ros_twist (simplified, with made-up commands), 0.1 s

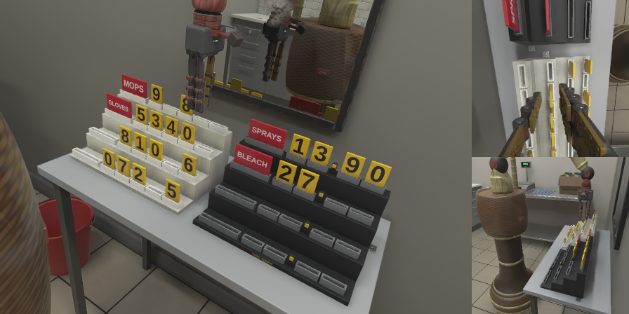R 631 190 991, 1 1 -100, -96 -27 -1, 30. Base. Camera 131 -399 1272, 65 58 -49, 71 -69 13

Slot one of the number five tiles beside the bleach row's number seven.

twist: {linear: {x: -0.061, y: 0.232, z: -0.004}, angular: {x: 0.00, y: 0.00, z: 0.00}}
gripper: {position: 0.030}
cmd_vel: {linear: {x: 0.000, y: 0.000}, angular: {z: 0.00}}
